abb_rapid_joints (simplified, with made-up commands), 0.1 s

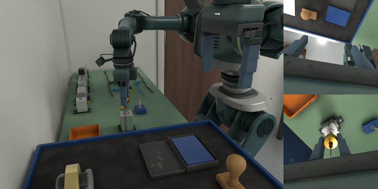R joints 95 -3 -98 70 -83 84 -86, 471 82 120, 1 0 -100, -37 -93 0, 31. L joints 7 113 8 107 117 -97 19, 341 435 301, 0 0 -100, 0 -100 0, 110. Torso joints 411. Base. Camera 602 791 424, -24 -90 -37, -96 27 -3
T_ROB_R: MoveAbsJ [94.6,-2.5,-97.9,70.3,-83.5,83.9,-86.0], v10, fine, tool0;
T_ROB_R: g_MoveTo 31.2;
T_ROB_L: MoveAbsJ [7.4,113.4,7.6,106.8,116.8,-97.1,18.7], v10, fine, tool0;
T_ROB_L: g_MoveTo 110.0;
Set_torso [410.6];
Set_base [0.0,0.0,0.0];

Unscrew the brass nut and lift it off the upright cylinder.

T_ROB_R: MoveAbsJ [93.9,-2.7,-97.0,70.1,-84.3,84.8,-115.5], v40, fine, tool0;
T_ROB_R: g_MoveTo 0.0;
T_ROB_L: MoveAbsJ [7.5,113.3,7.5,106.8,116.8,-97.1,18.7], v10, fine, tool0;
Set_base [-0.1,-0.2,0.0];
